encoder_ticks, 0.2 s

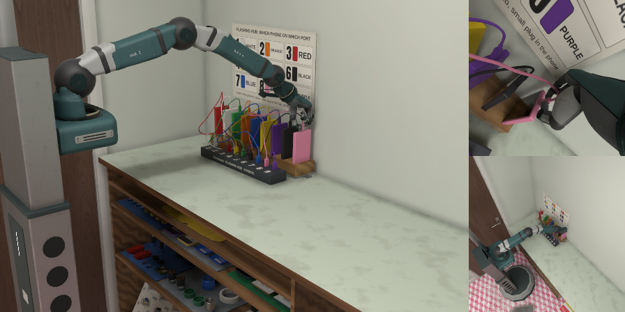R joints 11 66 57 16 -14, 816 -140 174, 6 -16 -99, 100 0 6, 2, tips 19 34 107, 19 58 107, 6 45 63. Torso joints 741. Base. Camera -549 -1573 732, 56 76 -32, 80 -60 -1
2173,2793,2695,2235,1889,2,19,34,107,19,58,107,6,45,63,741,0,0,2048

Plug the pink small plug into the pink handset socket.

2174,2809,2680,2239,1888,0,20,51,98,22,44,99,6,45,63,741,0,0,2048
